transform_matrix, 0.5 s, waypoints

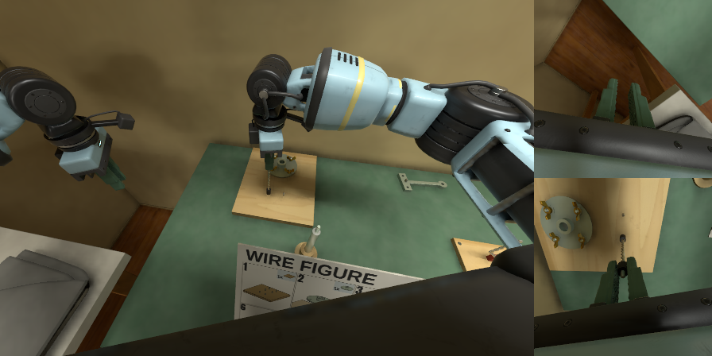R 545 -78 151, 0 0 -100, -99 10 0, 13. L 538 281 162, -1 0 -100, -99 -17 1, 17. Base. Head -10 52. Camera 202 -13 531, 61 -11 -79, -17 -98 0
right matrix: -0.104 -0.995 -0.004 0.545 -0.995 0.104 0.005 -0.078 -0.004 0.005 -1.000 0.151; gripper: 0.013
left matrix: 0.168 -0.986 -0.012 0.538 -0.986 -0.168 0.003 0.281 -0.005 0.011 -1.000 0.162; gripper: 0.017
base: 0.000 0.000 0.000
head: -0.174 0.907

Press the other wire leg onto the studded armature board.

right matrix: -0.105 -0.994 -0.005 0.546 -0.994 0.105 0.004 -0.079 -0.004 0.006 -1.000 0.152; gripper: 0.024
left matrix: 0.168 -0.986 -0.014 0.539 -0.986 -0.168 0.003 0.281 -0.005 0.013 -1.000 0.162
